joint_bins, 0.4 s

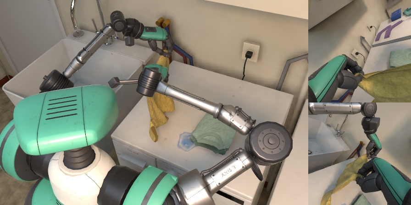R joints 116 40 -77 129 -111 78 -113, 419 17 1134, 23 11 -97, 87 43 26, 0, tips 16 48 121, 19 61 126, 4 55 124, -12 53 122, -28 55 109. L joints 84 32 -44 88 77 -76 -4, 599 67 1132, 16 -19 -97, -62 74 -24, 0, tips 15 -49 120, 22 -56 125, 3 -57 125, -12 -52 121, -27 -54 109. Torso joints 232. Base. Camera -197 -417 1831, 57 40 -71, 50 -86 -9

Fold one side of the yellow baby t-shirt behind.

139 136 140 124 142 123 113 0 128 128 128 128 128 128 128 128 128 128 128 128 128 128 128 136 131 137 132 127 126 139 0 128 128 128 128 128 128 128 128 128 128 128 128 128 128 128 128 128 128 128
